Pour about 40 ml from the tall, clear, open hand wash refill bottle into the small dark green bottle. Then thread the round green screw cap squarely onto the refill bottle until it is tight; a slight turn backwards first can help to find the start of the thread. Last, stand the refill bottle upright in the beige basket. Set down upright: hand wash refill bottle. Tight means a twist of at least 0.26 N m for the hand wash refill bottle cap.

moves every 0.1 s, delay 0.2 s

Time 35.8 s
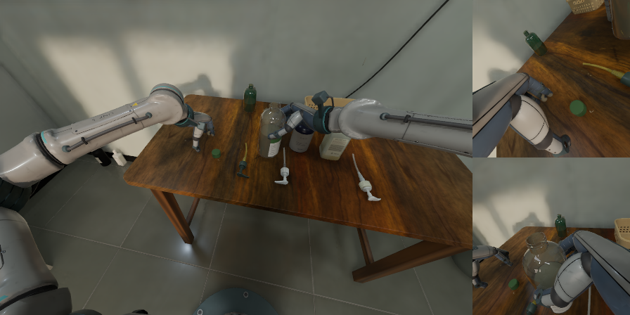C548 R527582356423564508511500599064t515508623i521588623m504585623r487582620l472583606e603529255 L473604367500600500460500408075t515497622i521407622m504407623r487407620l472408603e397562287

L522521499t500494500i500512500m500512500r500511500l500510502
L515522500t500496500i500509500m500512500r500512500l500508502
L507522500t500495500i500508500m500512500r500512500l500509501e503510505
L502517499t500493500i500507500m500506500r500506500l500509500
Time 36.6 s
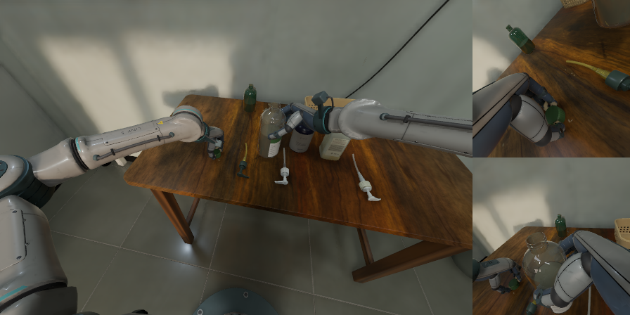C548 R527582356424564508511500599064t515508623i521588623m504585623r487582620l472583606e603529255 L482619367500600500460500408029t515477622i521433623m504434623r487433620l473432608e402565292

Lt503468486i499521494m500511496
Lt504467486m500511496
Lt503469488i499521494m500513496r500504500l500504500
Lt503473489i498520494m501512496
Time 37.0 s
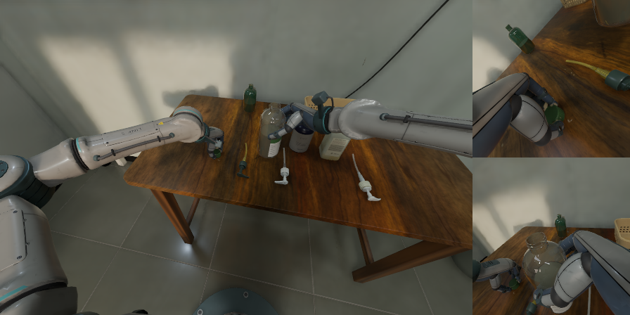C548 R527582356423564508511500599064t515508623i521588623m504585623r487582620l472583606e603529255 L482619367500600500460500408024t515474621i522435623m504435623r487440620l473438608e402566292

Lt502477491i498517495m501511496
Lt501482494i498513496m501508497
Lt501487497i499511498m501507498
Lt501489497i500509498m500506498
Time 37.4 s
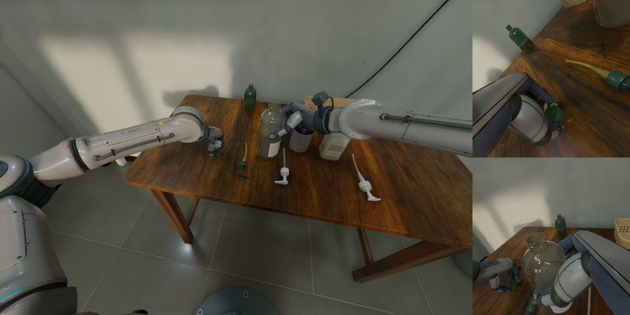C548 R527582356423564508511500599064t515508623i521588623m504585623r487582620l472583606e603529255 L482619367500600500460500408024t515475621i521436623m504435623r487443620l473441608e402566292

hold
Lt500490498i500507499m500505499
Lt500490498
Lt500489498
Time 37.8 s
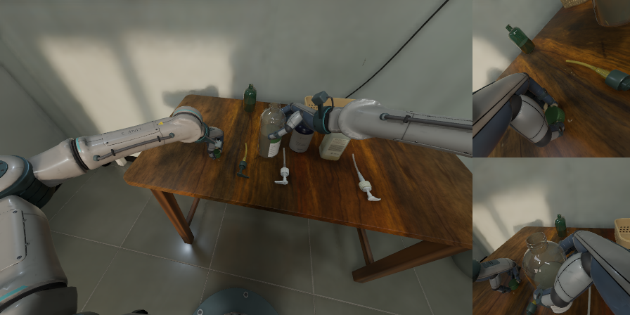C548 R527582356423564508511500599064t515508623i521588623m504585623r487582620l472583606e603529255 L482619367500600500460500408025t515477622i522437623m503436623r487443620l473442608e402566292

Li499506499
L500498500t501490498i499505499
L500490500500499500500m501503498
L501479499500497500500t501491498
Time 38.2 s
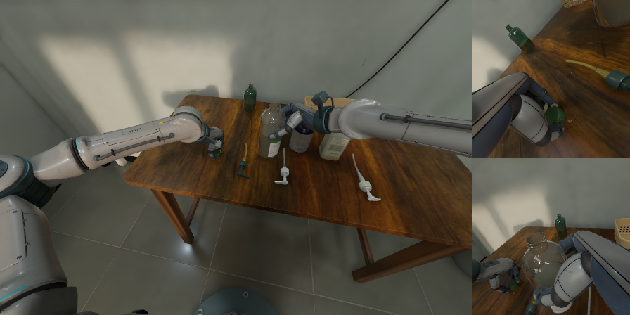C548 R527582356423564508511500599064t515508623i521588623m504585623r487582620l472583606e603529255 L482619367500600500460500408026t515478622i521437623m504437624r487443620l473442608e402566292

L507467498500492500500t500491498i500504499
L514458496500487500500t500488497i500505499m500504499e514479506
L521456495500485500500t501485496i499507499e520475508
Re503503501 L524457494500483501500t501485496m500505498e526471509
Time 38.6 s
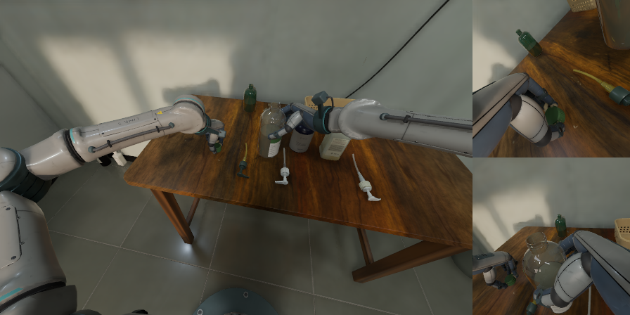C548 R527582356424564508511500599064t515508623i521588623m504585623r487582620l472583606e604529255 L484608366500600500468500405026t515478622i521437623m504436623r487443620l473442608e403561293

L525457494500483501500i499508498e530468507
L524458494500483501500e532468504
L524458494500483500500t501485496i500509498e536468502
L525456494500483500500t501483495i500510498m501506498e539467499
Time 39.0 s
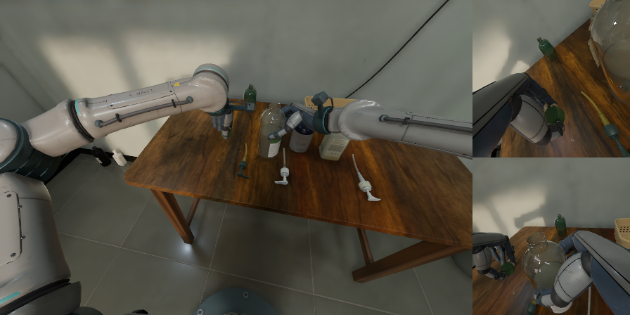C548 R527582355424564508511500599064t515508623i521588623m504585623r487582620l472583606e604530255 L494589364500600500492500400025t515477622i521436623m504436623r487443620l473442608e414549296

L525457494500483501500t501481495i499511498m501507498e542469496
L525457494500483501500e544471493
Rt506548483m500484498 L526458494500483500500t501483496i499510498e547474491
L527461493500483500500t502484496i500509498m500506498e550478489
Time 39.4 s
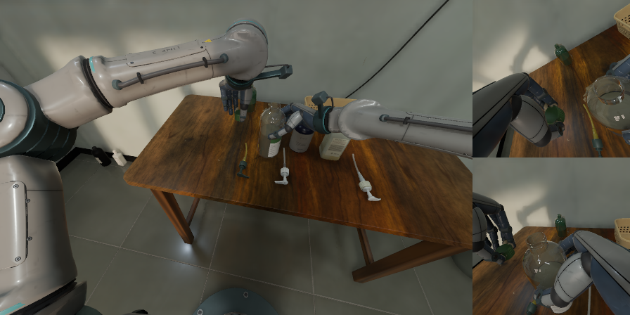C548 R527582356424564508511500599064t515508623i521588623m504585623r487582620l472583606e604530255 L505570361500600500518500402025t515477622i521437623m504436623r487443620l473442608e430535296

L532472492501484501500t501486496i500508498e554485489
L538483491501485501500t501487497i499506499m500505498e557493489
L533495492500489500500t501489497e546500492
L524501494500493500500e531503495
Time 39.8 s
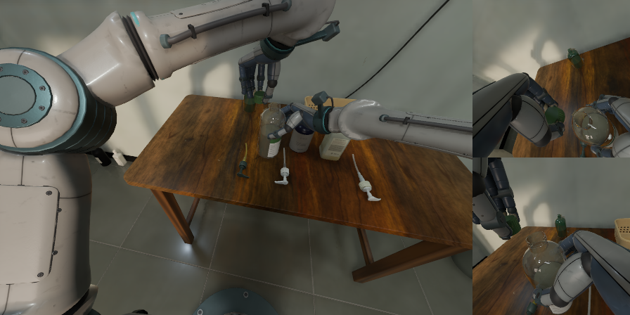C548 R527582356424564508511500599064t516508623i520588623m504585623r487582620l472583606e604530255 L518556358500600500543500409025t515477622i522437623m504436623r487443620l473442608e452526291

Rt503547483i500477500 L511502497i500505499m501504499e515503498
L503501499501499500500t501487497i500506499
Lt501485496m500505498
L500499500i499507499m500505498
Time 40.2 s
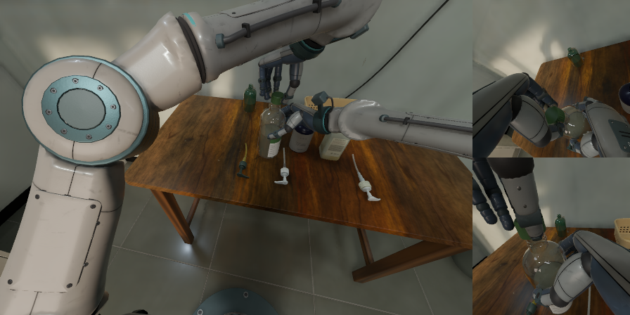C548 R527582355424564508511500599064t516508623i520588623m504585623r487582620l472583606e604530255 L527556356499600500551500414026t515477622i521437623m504436623r487443620l473442608e467526289

Lt501487497
hold
hold
L499501500
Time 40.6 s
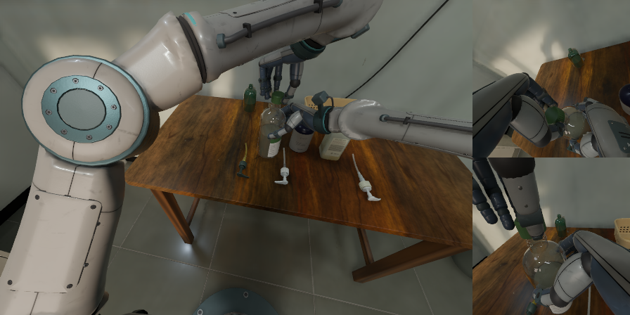C548 R527582356423564508511500599064t516508623i520588623m504585623r487582620l472583606e604530255 L527555356499600501551501414025t515477622i521437623m504436623r487443620l473442608e467526288

Rt502547483 L499503501
L498504502
L499505501
L499505500
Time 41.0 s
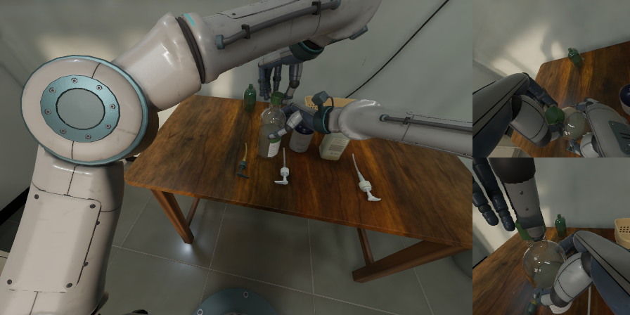C548 R527582356423564508511500599064t516508623i520588623m504585623r487582620l472583606e604530255 L527556357500600501551501414025t515477622i521437623m504436623r487443620l473442608e467526289

L500505500
L500505500
L500506499
L500505499
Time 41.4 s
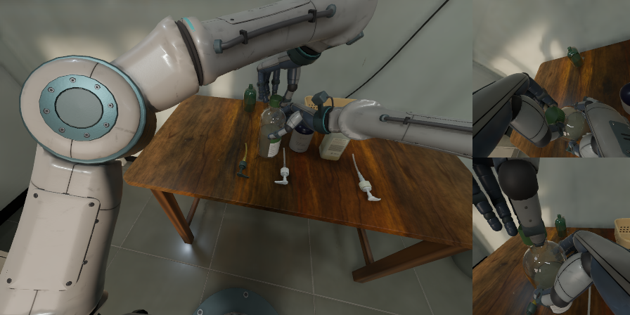C548 R527582356423564508511500599064t515508623i520588623m504585623r487582620l472583606e604530255 L526558357500600501551501414025t515477622i521437623m504436623r487443620l473442608e466527289

L500505500
L500505500
L500505500
L499504500
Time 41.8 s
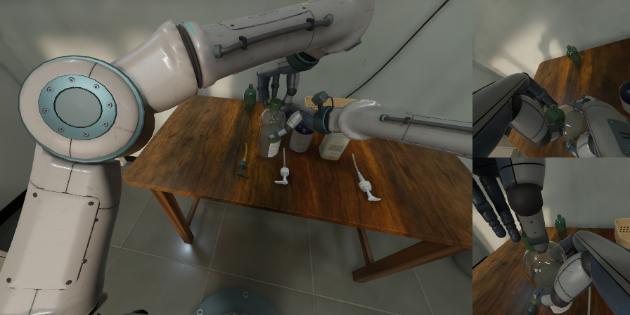C548 R527582356423564508511500599064t515508623i520588623m504585623r487582620l472583606e604530255 L526561357499600501551501414025t515477622i521437623m504436623r487443620l473442608e465527289

hold
hold
hold
hold
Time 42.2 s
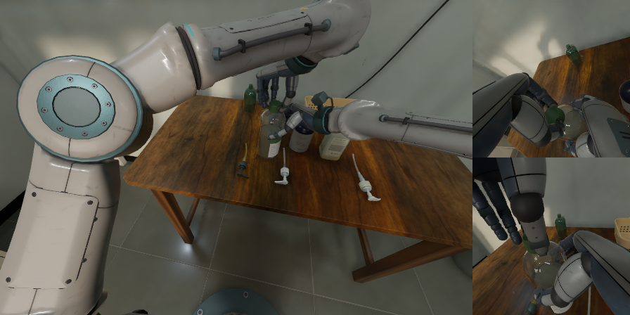C548 R527582355424564508511500599064t515508623i520588623m503586623r487582620l472583606e604530255 L526562357500600501551501414025t515477622i521437623m504437623r487443620l473442608e465527290

hold
hold
hold
hold
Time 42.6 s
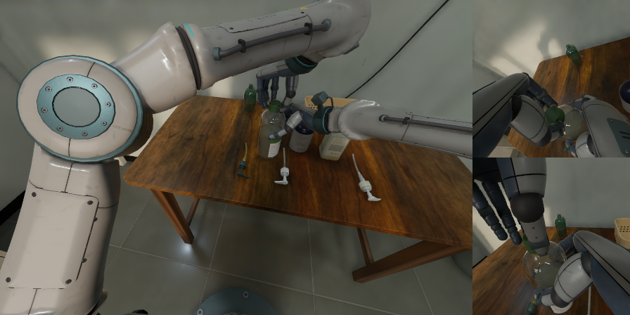C548 R527582356424564508511500599064t514508623i520588623m503586623r487582620l472583606e604530255 L526562357500600501551501414025t515477622i521437623m504437623r487443620l473442608e465527290

hold
L500501499
hold
hold
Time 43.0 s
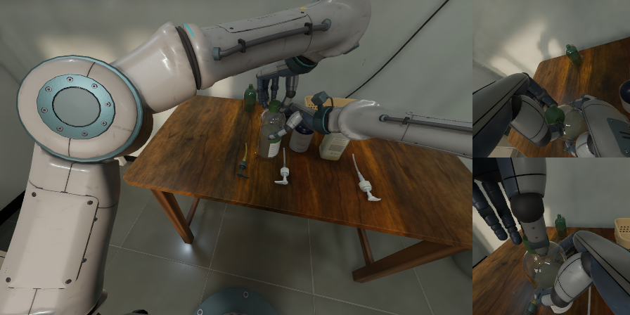C548 R527582356424564508511500599064t514508623i520588623m503586623r487582620l472583606e604530255 L526562357500600501551501414025t515477622i521437623m504437623r487443620l473442608e465527290

L500501500499500500500
hold
L500501500500500500500
hold
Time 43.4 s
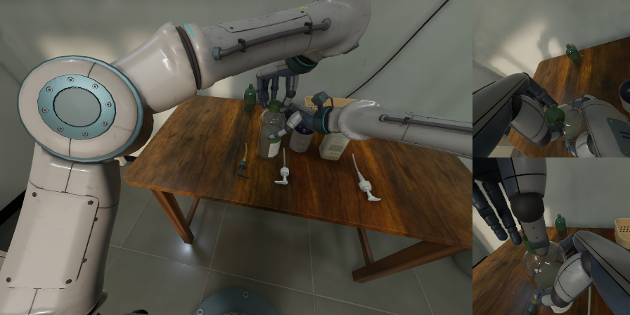C548 R527582355424564508511500599064t514508623i520588623m503586623r487583620l472583606e604530255 L526562357500600500551500414025t515477622i521437623m504437623r487443620l473442608e465527290

hold
L500501499500503500500
L501500499500510500500
L501500499500519500500
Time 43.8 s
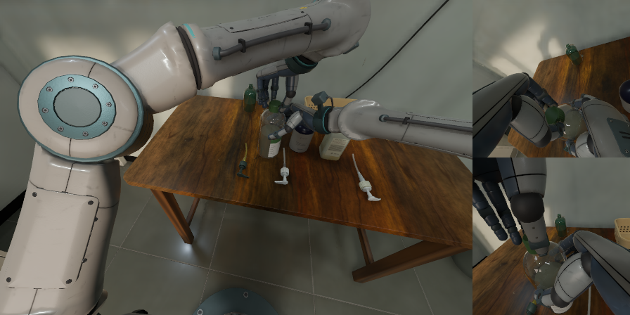C548 R527582356424564508511500599064t514508623i520588623m503586623r487583620l472583606e604530255 L526562357500600500551500414025t515477622i521437623m504437623r487443620l473442608e465527290

L501501499499528500500t499485496m501505498
L501501499499536500500
L501501498500540500500
L501501498500542499500
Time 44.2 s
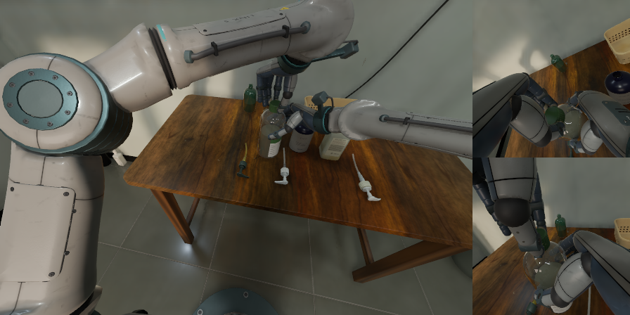C548 R527582355423564508511500599064t514508623i520588623m504586623r487583620l472583606e604530255 L527562357499600500520500402025t516477622i521437623m504437623r487443620l473442608e457527292

L501500497499542499500t500484496
L501500497499542500500m500506498
L501501497500543500500
R501499500499500500500 L500501498499542499500t500485496
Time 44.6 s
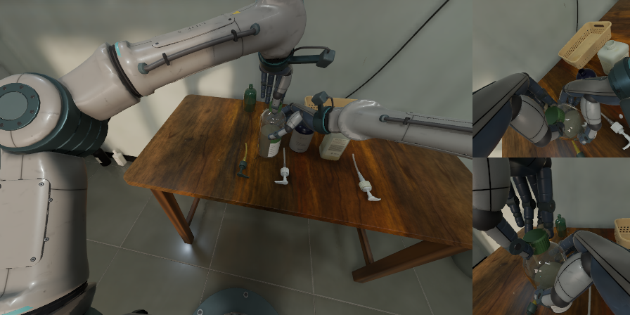C548 R527582355423564508511500599064t514508623i520588623m504586623r487583620l472583606e604530255 L527562356499600500459499409025t515477622i521437623m504436623r487443620l473442608e442534297

L499500498499542499500
L499500498499542499500
L500500498499541500500
L500500498500541500500t500486497
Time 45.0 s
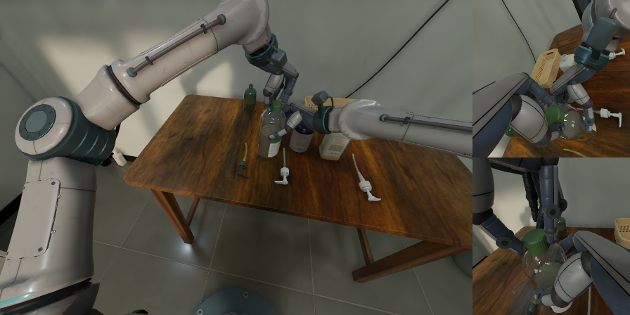C548 R527582355424564508511500599064t514508623i521588623m504586623r487583620l472583606e604530255 L527562355499600501413499451025t515477622i521437623m504436623r487443620l473442608e437545303

L499500498500538500500
L499501498500532500500
L499501499500523500500
Ri500479500 L499501499500513501500t500488497i500506499
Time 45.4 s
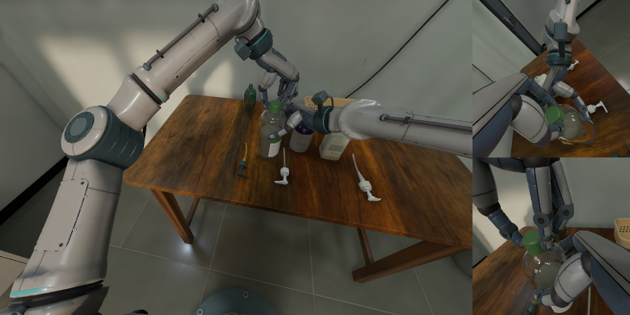C548 R527582355424564508511500599064t514508623i521588623m504586623r487583620l472583606e604530255 L527562355500600501400499508025t515477622i521437623m504436623r487443620l473442608e446550306

L500500499500506501500
L500500499t500489497m501506498
hold
Li500505499
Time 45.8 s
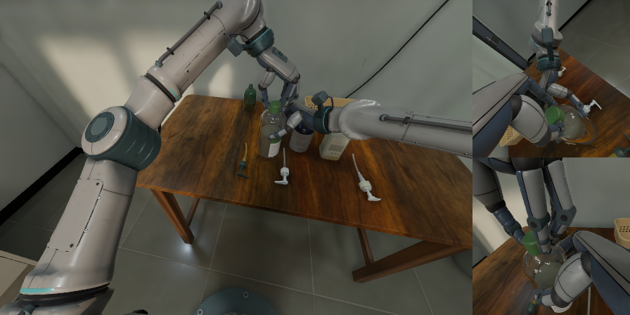C548 R527582355424564508511501599063t514508623i521588623m504586623r487583620l472583606e604530255 L527563355499600501403499525025t515477622i521437623m504436623r487443620l473442608e453550306

Lt500491498i500504499m500504498
L499500501t500497500i500501500m500501500
Lt500501500i500499500m500499500r500499500l500499500
L499500501499500499500t500503500i500497500m500497500r500496500l500496500
